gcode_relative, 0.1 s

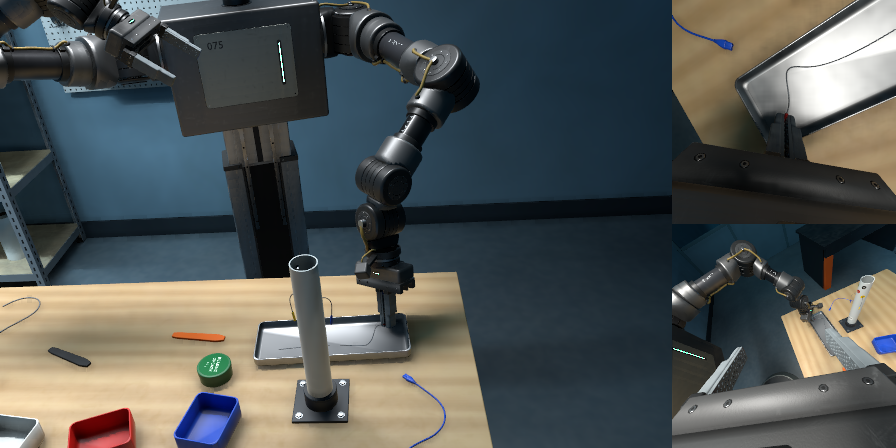R 364 -125 514, 27 77 -57, 91 -40 -11, 110. L 607 181 26, 29 -4 -96, -78 -59 -21, 3. Camera 1480 -37 808, -84 13 -52, 20 98 -8

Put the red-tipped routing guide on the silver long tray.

T2 G91 G1 X0.7 Y0.1 Z-1.0 A0.0 B0.0 C0.0 S0.0
